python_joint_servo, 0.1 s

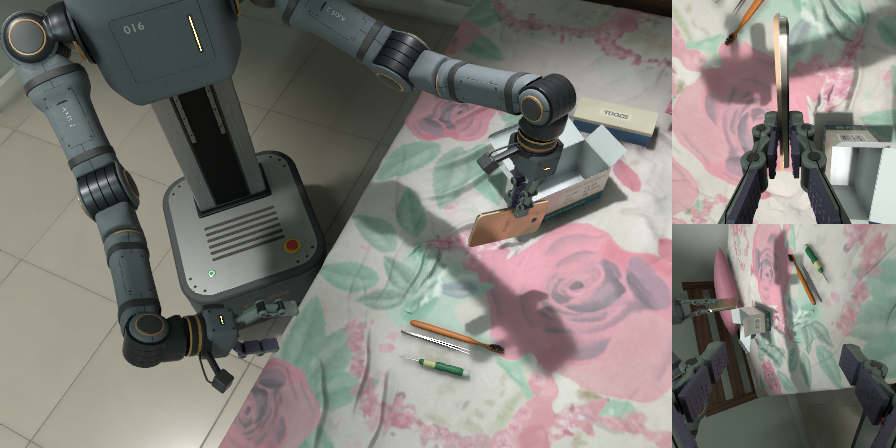R joints 48 -6 49 58 -89 8, 639 45 227, 1 88 -47, 0 -47 -88, 100. L joints 51 39 58 35 -110 75, 573 505 249, 10 -12 -99, -99 -7 -9, 9. Torso joints 495. Camera 1153 73 1204, -57 10 -82, 32 94 -11
right.servo_j([0.845, -0.111, 0.857, 1.004, -1.560, 0.146])
right.gripper.move(0.100)
left.servo_j([0.887, 0.687, 1.006, 0.608, -1.921, 1.314])
left.gripper.move(0.009)
torso.move(0.495)

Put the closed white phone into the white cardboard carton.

left.servo_j([0.818, 0.837, 1.015, 0.646, -1.941, 1.240])
left.gripper.move(0.000)
